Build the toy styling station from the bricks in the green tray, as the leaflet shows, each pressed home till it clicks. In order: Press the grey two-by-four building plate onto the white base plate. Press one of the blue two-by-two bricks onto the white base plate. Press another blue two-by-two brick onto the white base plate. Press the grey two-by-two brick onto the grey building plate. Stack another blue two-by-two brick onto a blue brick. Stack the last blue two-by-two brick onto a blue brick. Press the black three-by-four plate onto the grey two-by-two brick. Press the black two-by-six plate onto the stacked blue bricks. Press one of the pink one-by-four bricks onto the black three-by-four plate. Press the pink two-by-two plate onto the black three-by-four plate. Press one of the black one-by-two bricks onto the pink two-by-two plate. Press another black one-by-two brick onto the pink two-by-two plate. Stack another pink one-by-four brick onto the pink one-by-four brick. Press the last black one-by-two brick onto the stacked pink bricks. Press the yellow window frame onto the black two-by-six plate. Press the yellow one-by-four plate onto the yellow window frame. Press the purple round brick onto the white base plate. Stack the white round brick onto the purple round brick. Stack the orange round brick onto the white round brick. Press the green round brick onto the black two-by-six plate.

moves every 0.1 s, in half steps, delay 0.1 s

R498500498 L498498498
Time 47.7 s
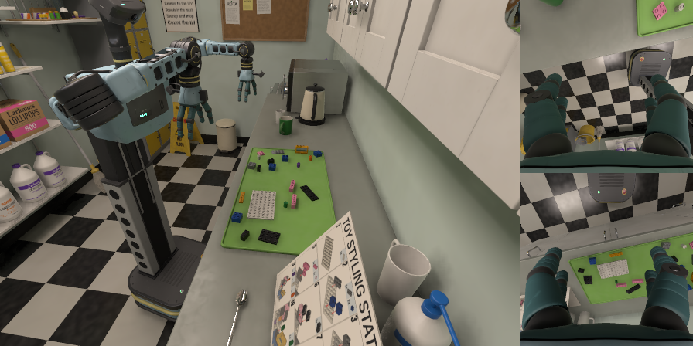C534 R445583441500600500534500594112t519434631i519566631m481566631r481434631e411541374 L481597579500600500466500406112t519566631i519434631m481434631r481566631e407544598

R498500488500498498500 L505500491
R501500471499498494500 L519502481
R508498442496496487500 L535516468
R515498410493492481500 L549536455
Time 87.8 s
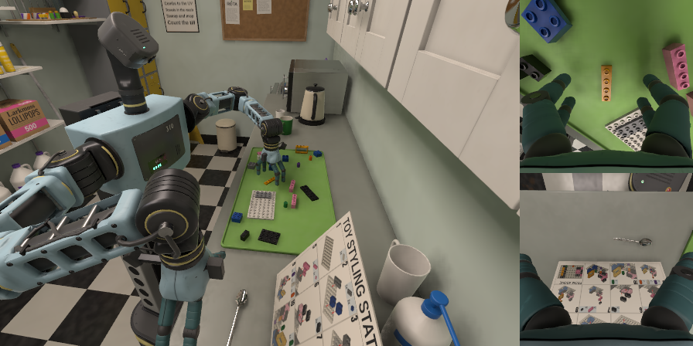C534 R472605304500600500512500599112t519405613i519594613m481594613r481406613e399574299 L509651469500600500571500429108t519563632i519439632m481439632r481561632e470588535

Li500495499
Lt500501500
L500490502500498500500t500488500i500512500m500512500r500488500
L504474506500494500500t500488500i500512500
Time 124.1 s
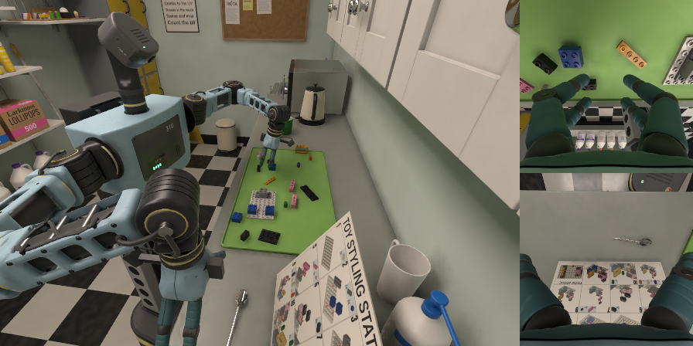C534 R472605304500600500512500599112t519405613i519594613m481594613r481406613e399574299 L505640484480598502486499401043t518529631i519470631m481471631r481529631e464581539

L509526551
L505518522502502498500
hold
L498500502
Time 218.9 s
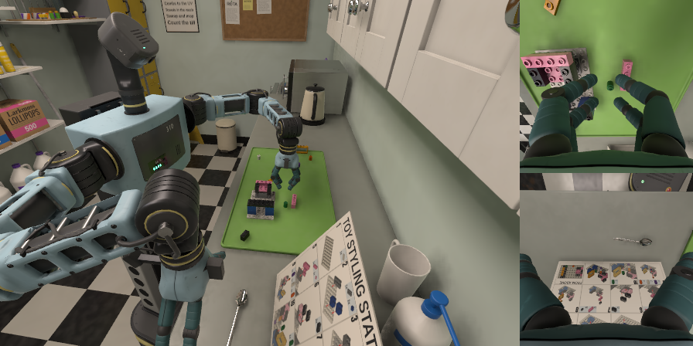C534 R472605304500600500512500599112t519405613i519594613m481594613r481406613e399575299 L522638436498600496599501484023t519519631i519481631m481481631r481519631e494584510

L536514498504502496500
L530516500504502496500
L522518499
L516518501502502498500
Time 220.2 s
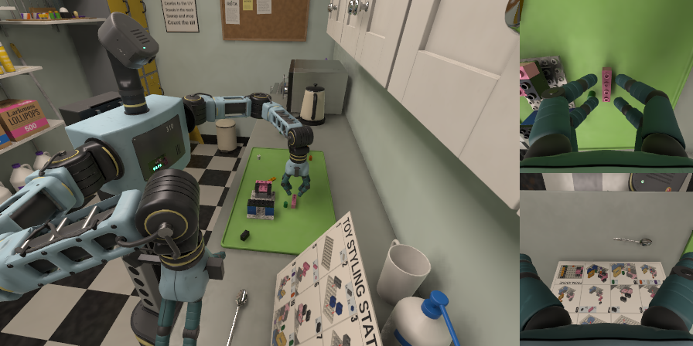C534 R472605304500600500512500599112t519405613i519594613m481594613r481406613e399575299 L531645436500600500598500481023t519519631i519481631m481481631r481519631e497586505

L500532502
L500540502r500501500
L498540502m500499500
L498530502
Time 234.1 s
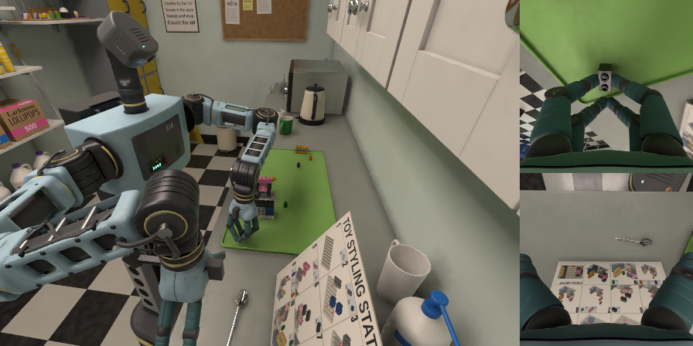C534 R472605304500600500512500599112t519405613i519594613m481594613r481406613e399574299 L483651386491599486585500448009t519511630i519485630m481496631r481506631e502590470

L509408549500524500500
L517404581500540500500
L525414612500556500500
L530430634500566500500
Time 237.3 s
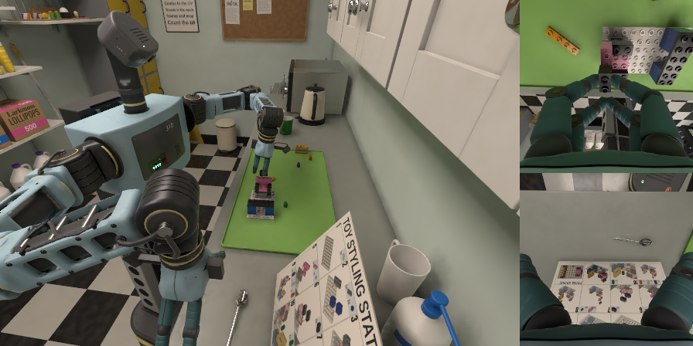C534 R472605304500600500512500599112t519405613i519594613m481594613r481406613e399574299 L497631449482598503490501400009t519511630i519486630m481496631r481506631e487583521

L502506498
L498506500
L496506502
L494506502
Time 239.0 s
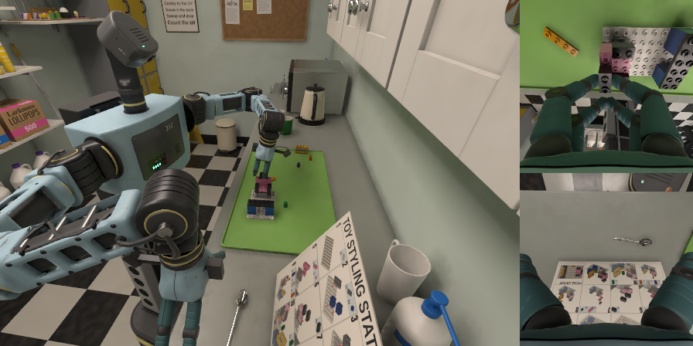C534 R472605304500600500512500599112t519405613i519594613m481594613r481406613e399574299 L498634448480598505490503401009t519511630i519486630m481496631r481506631e488584519

L498506502
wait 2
L498502502t500487495i500524488m500524486r500476486
Lt500496499i500508497m500509496r500491496
L498500502t500501500i500499500m500499500r500501500
L498498500t500503500i500497500m500497500r500503500
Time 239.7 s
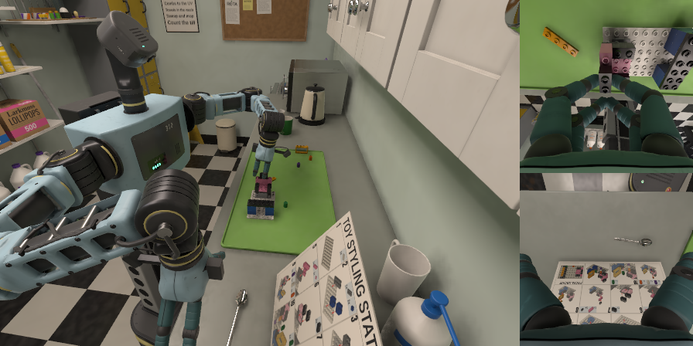C534 R472605304500600500512500599112t519405613i519594613m481594613r481406613e399574299 L498634448480598505490503401011t519512630i519485630m481495631r481506631e488584519

Lt500505500i500495500m500495500r500505500
L498492502t500511500i500490500m500485499r500513499
L498472502t500509501i500490501
L502454508t500504501i500496501r500510500
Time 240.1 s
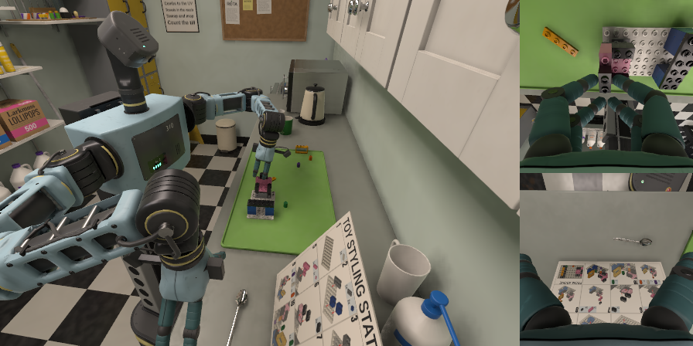C534 R472605304500600500512500599112t519405613i519594613m481594613r481406613e399574299 L498634448480598505490503401025t519520630i519479630m481487631r481514631e488584519

L520448537500500498500i500502501m500494500r500505500
L542454573500500496500
L564472608498500492500i500503500
L577486629498500492500
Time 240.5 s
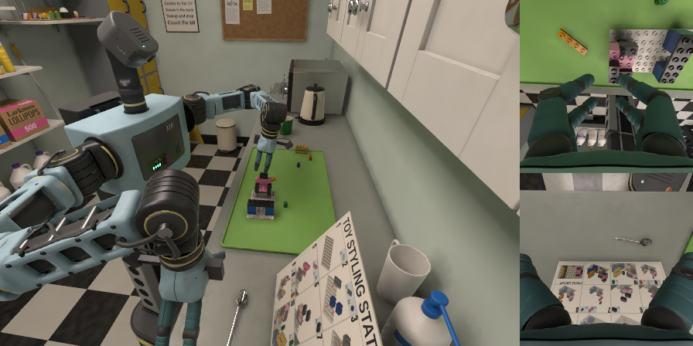C534 R472605304500600500512500599112t519405613i519594613m481594613r481406613e399574299 L502626455481598505490503401028t519521631i519478631m481479631r481521631e483581525

L582496639499500490500
L584498641499500490500
L584500639501500490500
L584500639501500490500
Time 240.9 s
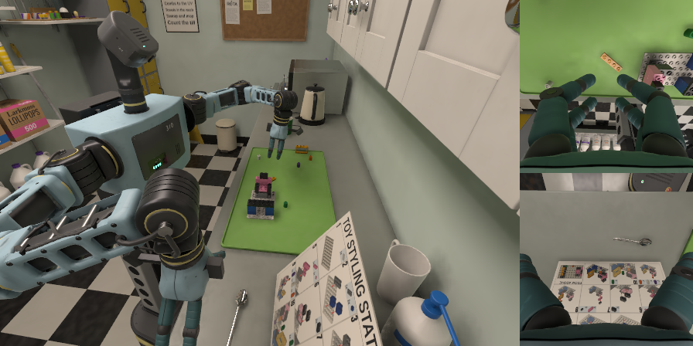C534 R472605304500600500512500599112t519405613i519594613m481594613r481406613e399574299 L516624478486599502490501401027t519521631i519478631m481479631r481521631e473580534

L584502639501500490500
L584502641499500488500
L584506641499500488500
L584512641501498488500
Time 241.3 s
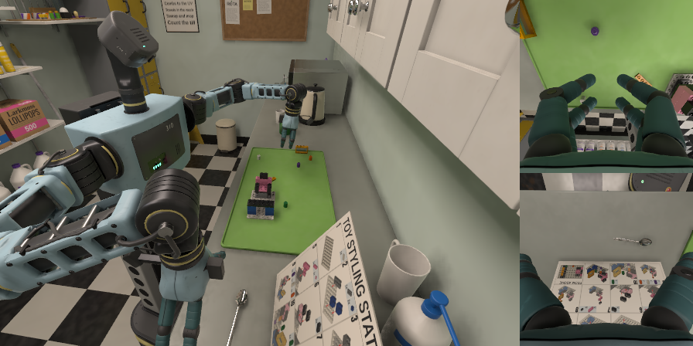C534 R472605304500600500512500599112t519405613i519594613m481594613r481406613e399574299 L531625501491600501490500400027t519521631i519478631m481478631r481521631e469580536

L584524639501498488500
L580534633501500488500
L569550616501500490500
L556562595502500492500
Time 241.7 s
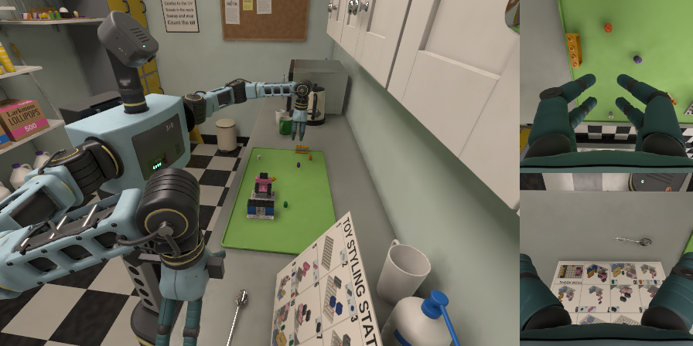C534 R472605304500600500512500599112t519405613i519594613m481594613r481406613e399574299 L544628521496600499491499400027t519521631i519478631m481478631r481521631e471581535

L536562564502500492500
L520554535
L507534514
L500518504
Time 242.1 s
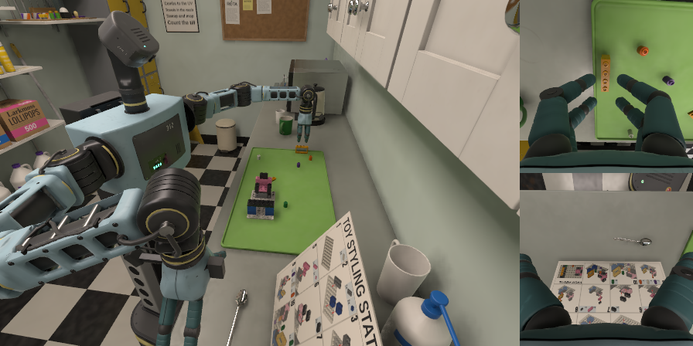C534 R472605304500600500512500599112t519405613i519594613m481594613r481406613e399574299 L552639534499600499491499400027t519521631i519478631m481478631r481521631e475583532

hold
hold
hold
hold
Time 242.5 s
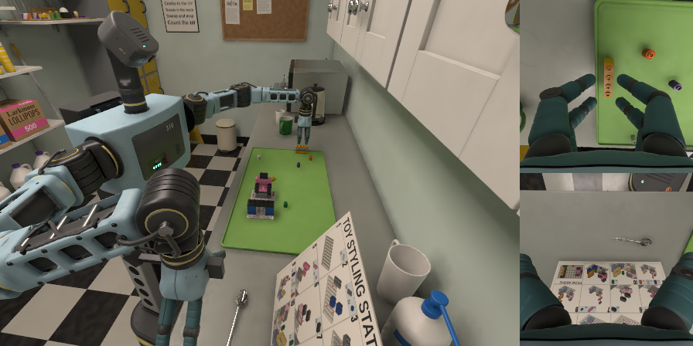C534 R472605304500600500512500599112t519405613i519594613m481594613r481406613e399574299 L552640535500600500491500400027t519521631i519478631m481478631r481521631e475583532

hold
hold
L496498498
hold
hold
L498498498
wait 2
L498506498
L496516496500502500500
L496530496
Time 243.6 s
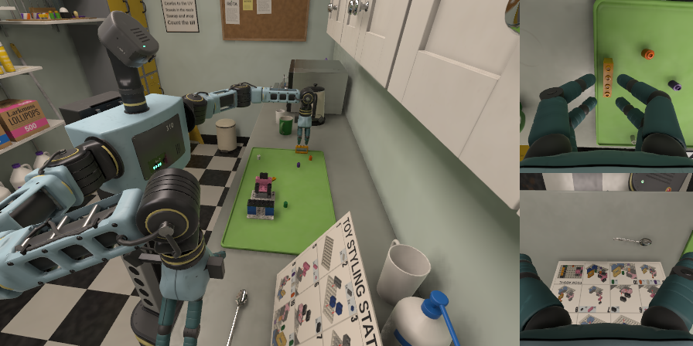C534 R472605304500600500512500599112t519405613i519594613m481594613r481406613e399574299 L552641534500600500491500400027t519521631i519478631m481478631r481521631e475584532

L496538496
L498536498
L498530500
L498516500
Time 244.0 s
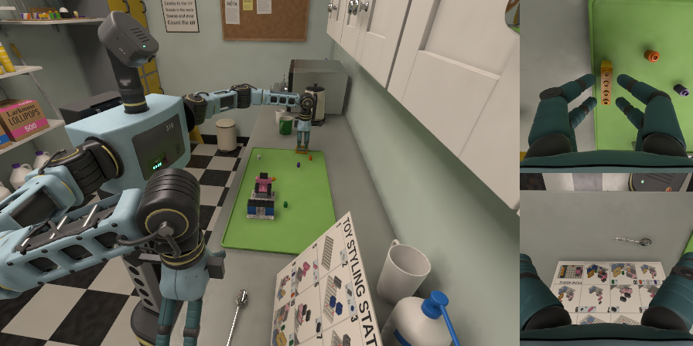C534 R472605304500600500512500599112t519405613i519594613m481594613r481406613e399574299 L552646534500600500490500400027t519521631i519478631m481478631r481521631e475585532

hold
L496500500
hold
hold
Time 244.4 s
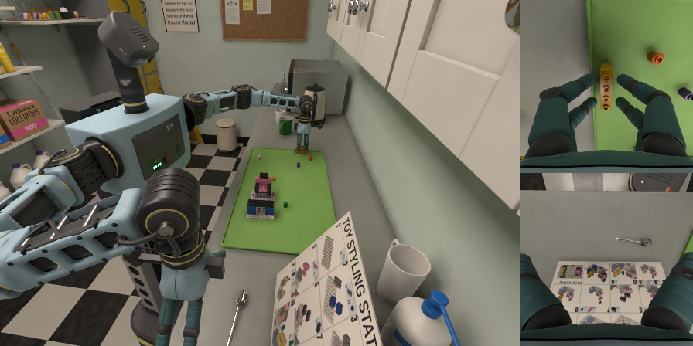C534 R472605304500600500512500599112t519405613i519594613m481594613r481406613e399574299 L552649534500600500490500400027t519521631i519478631m481478631r481521631e475585532

hold
Lt500495500i500506500m500505500r500495500
hold
Lt500495500m500505500r500495500
Lt500495500i500506500m500505500r500495500
Lt500495500i500506500m500505500r500495500
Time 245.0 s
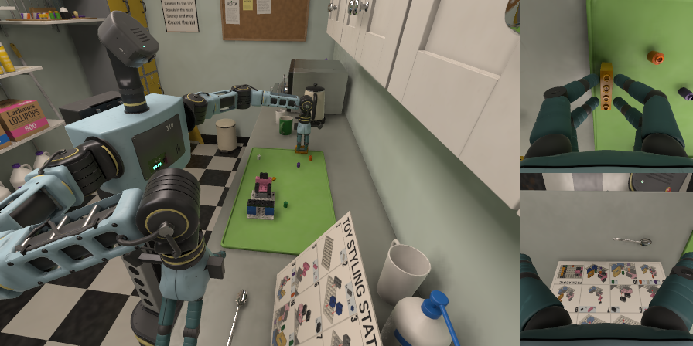C534 R472605304500600500512500599112t519405613i519594613m481594613r481406613e399574299 L552649534500600500490500400017t519517631i519483631m481483631r481517631e475585532

Lt500495500i500506500m500505500r500495500
Lt500499500i500502500m500501500r500499500
Lt500491496i500514494m500513495r500487495
Lt500483491i500526486m500525487r500476487
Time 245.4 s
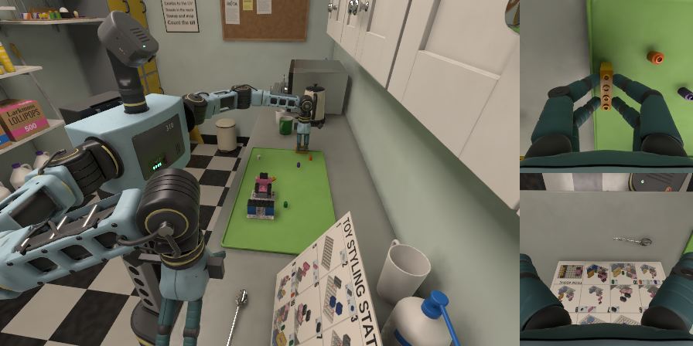C534 R472605304500600500512500599112t519405613i519594613m481594613r481406613e399574299 L552649534500600500490500400012t519514632i519486632m481486632r481514631e475585532

Lt500477487i500534478m500532480r500468480
L498490498t500479489i500533479r500469481
L496472498m500531481r500470482
L491444485
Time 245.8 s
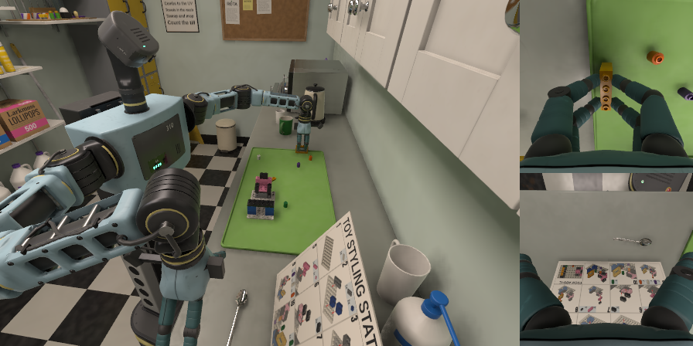C534 R472605304500600500512500599112t519405613i519594613m481594613r481406613e399574299 L552648534500600500490500400009t519512630i519487631m481487631r481512630e475585532

L482418467
L470404434
L454408401
L441420372
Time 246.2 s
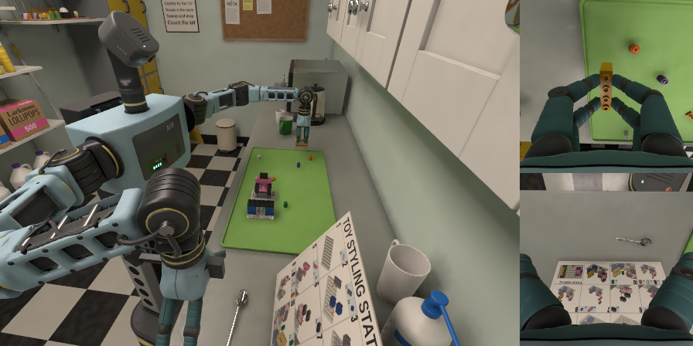C534 R472605304500600500512500599112t519405613i519594613m481594613r481406613e399574299 L549635527501600500490500400009t519512630i519487631m481487631r481512630e473583534

L432438358
L429452350
L427466345
L425476343
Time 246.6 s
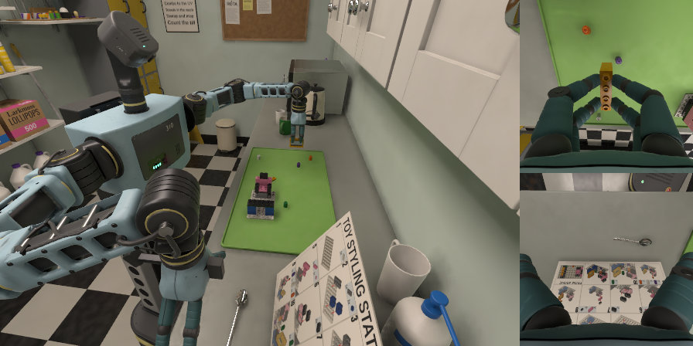C534 R472605304500600500512500599112t519405613i519594613m481594613r481406613e399574299 L537624500501600501490501400009t519512630i519487631m481487631r481512630e469580536

L425482343
L425488341
L425492341e561508457
L425496341e570506442
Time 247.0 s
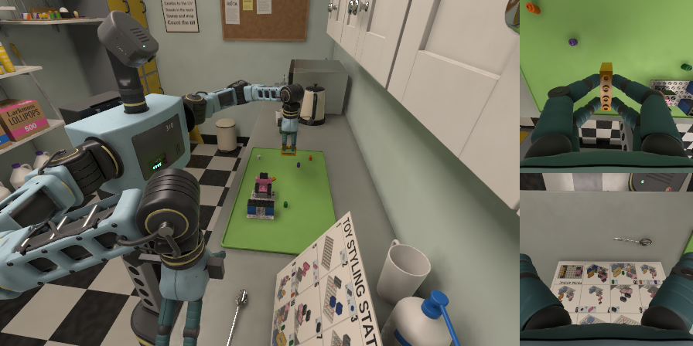C534 R472605304500600500512500599112t519405613i519594613m481594613r481406613e399574299 L526622477501600501490501400009t519512630i519487631m481487631r481512630e474581533

L425498341
L425498341
L425498341
L425500343498498502500
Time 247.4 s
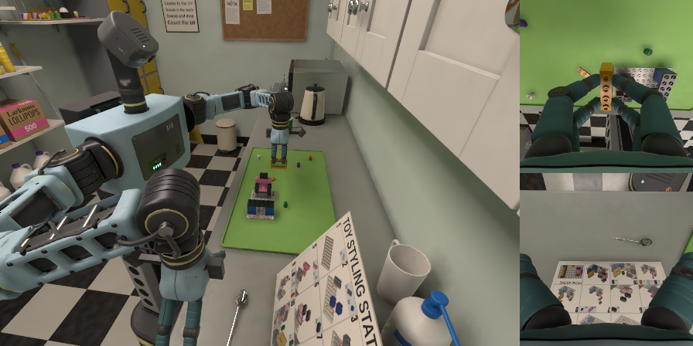C534 R472605304500600500512500599112t519405613i519594613m481594613r481406613e399574299 L513622448500600501490501400009t519512630i519487631m481487631r481512630e489583518

L425504343
L430518354
L439540374
L453556411e523518421
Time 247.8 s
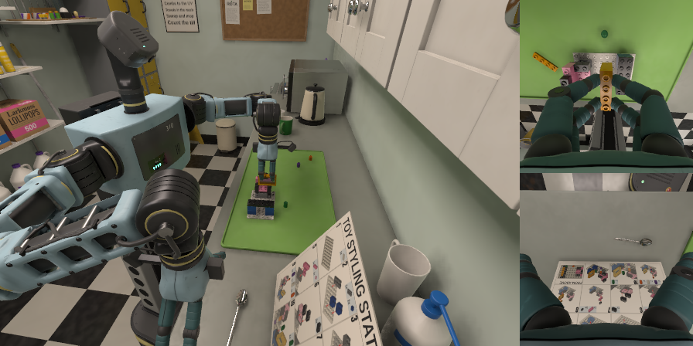C534 R472605304500600500512500599112t519405613i519594613m481594613r481406613e399574299 L503623425500600501491501400009t519512630i519487631m481487631r481512630e498585502

L473560450e508520458
L487548483
L494528498
hold
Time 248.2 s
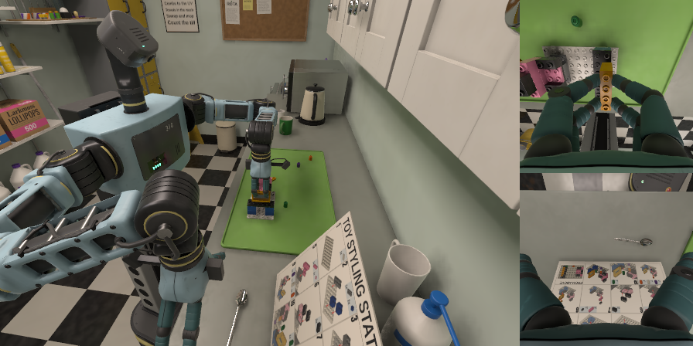C534 R472605304500600500512500599112t519405613i519594613m481594613r481406613e399574299 L499632416500600501491501400009t519512630i519487631m481487631r481512630e501588492

hold
hold
hold
hold
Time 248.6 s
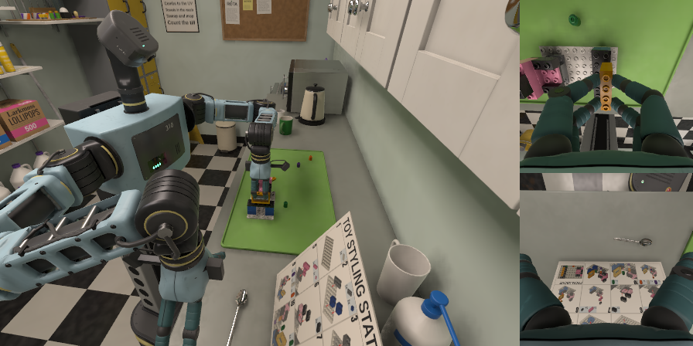C534 R472605304500600500512500599112t519405613i519594613m481594613r481406613e399574299 L498633416500600500491500400009t519512630i519487631m481487631r481512630e501589492

L500500504
L500500506
hold
hold
Lt500481491i500533479
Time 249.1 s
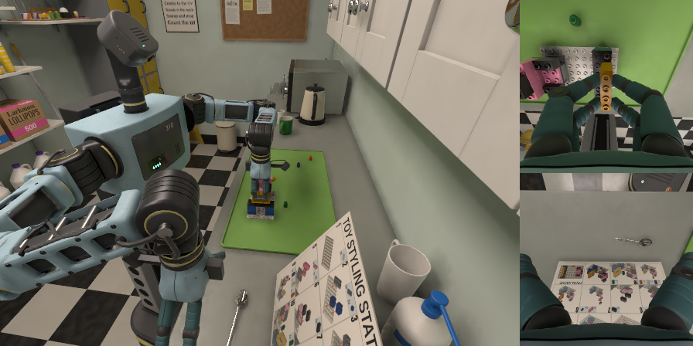C534 R472605304500600500512500599112t519405613i519594613m481594613r481406613e399574299 L498633417500600500491500400009t519512630i519487631m481487631r481512630e501589492

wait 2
L498504502502500500500
L498508500506502500500
L498510500
L498508500
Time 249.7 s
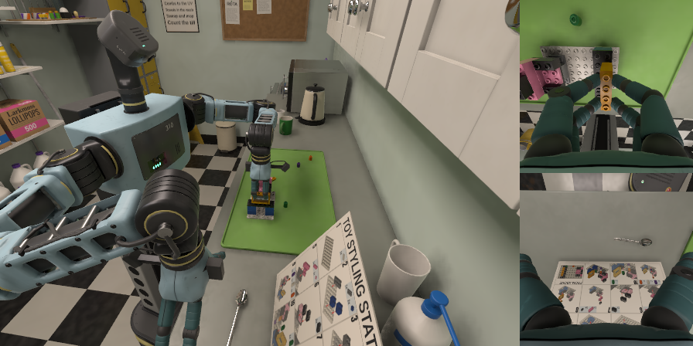C534 R472605304500600500512500599112t519405613i519594613m481594613r481406613e399574299 L498634417499600502491502400009t519512630i519487631m481487631r481512630e501589492

L498506502
L496506504
L496508504
L498510504
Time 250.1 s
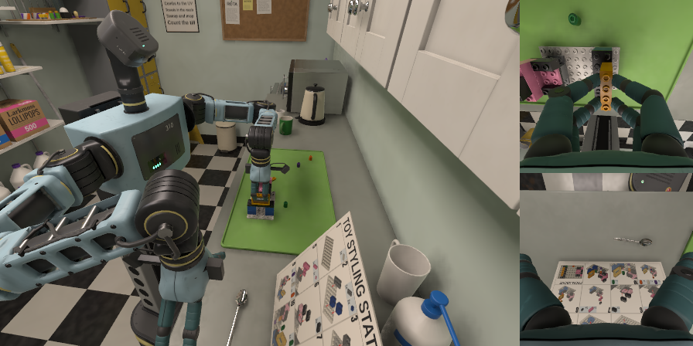C534 R472605304500600500512500599112t519405613i519594613m481594613r481406613e399574299 L498635416500600503490503401009t519512630i519487631m481487631r481512630e501590491

L498514504
L498518504500500500500
hold
hold
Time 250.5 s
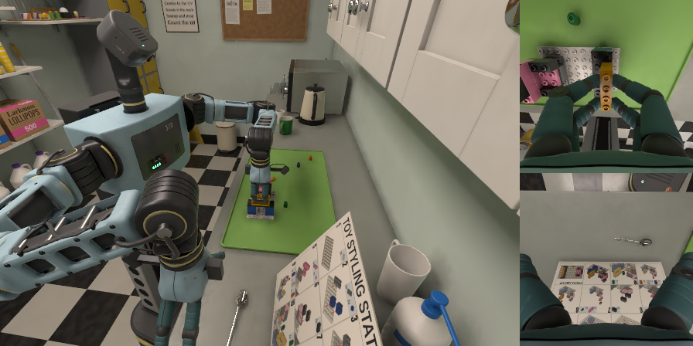C534 R472605304500600500512500599112t519405613i519594613m481594613r481406613e399574299 L498636416500600503490503401009t519512630i519487631m481487631r481512630e501590491

L498512504
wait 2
L500506504t500490496i500518491m500517492r500484493
L500502504t500500501i500500501m500500501r500501500
L500500504t500502500i500498500m500498500r500502500
L500500504t500504500i500496500m500496500r500504500
L500498504t500505499i500494499m500494499r500505500
L498492504t500506500i500494499r500506500
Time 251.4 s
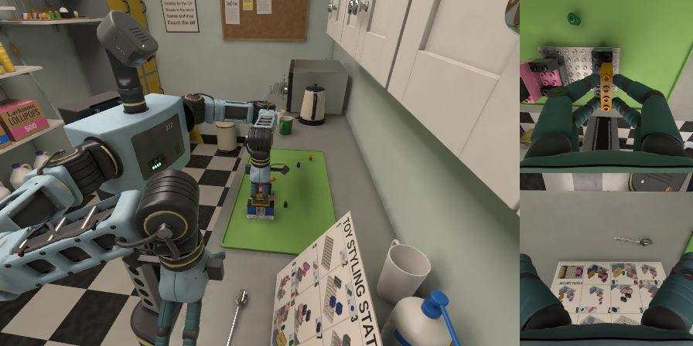C534 R472605304500600500512500599112t519405613i519594613m481594613r481406613e399574299 L498636417500600503490503401016t519516631i519484632m481484631r481516631e501590491

L498476502t500504500i500496500r500504500
L498462502m500499500r500502500
L498466502
L498480502
